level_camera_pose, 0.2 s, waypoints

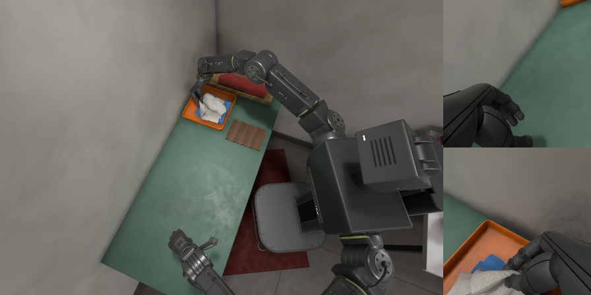R -114 936 649, 24 83 -50, -88 41 25, 0, tips 12 32 105, 23 42 105, 4 44 106, -10 36 101, -23 40 92. L -139 872 8, 0 100 0, 77 0 -63, 22, tips 13 -22 104, 18 -56 105, 3 -57 105, -10 -57 103, -23 -58 92. Base. Camera 1783, 0 92 39, 100 1 0
R472734412524583450412541525000t500500500i500500500m500500500r500500500l500500500 L465718252500600500577500437022t500500500i500500500m500500500r500500500l500500500 B500500500

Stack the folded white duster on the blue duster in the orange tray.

R471734412523583450411539525018t501491499i495514500m499512499r499518501l499515500 L465718252499600499578500437022i500499500r500501500l499500501
